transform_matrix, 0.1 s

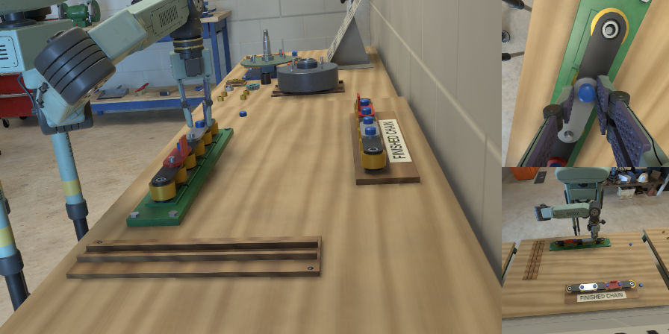R 496 90 83, 0 0 -100, 90 44 0, 27. Base. Camera 933 -1031 380, -26 90 -33, 96 25 -9
matrix: -0.439 0.899 0.003 0.496 0.899 0.439 0.005 0.090 0.003 0.005 -1.000 0.083; gripper: 0.027
base: 0.000 0.000 0.000

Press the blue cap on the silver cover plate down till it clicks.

matrix: -0.439 0.898 0.003 0.496 0.898 0.439 0.003 0.091 0.001 0.004 -1.000 0.083
